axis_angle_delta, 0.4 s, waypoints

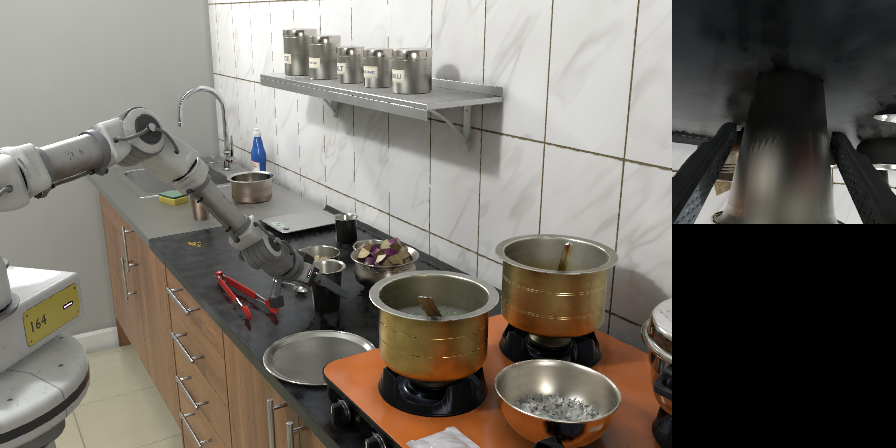R 328 697 -12, 32 73 -60, -92 40 0, 80. Camera 801 -718 599, -29 91 -29, 96 29 -3

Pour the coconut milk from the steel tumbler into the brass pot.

position: 0.4 0.7 -0.4; rotation: 0.85 -0.24 0.46 0.1
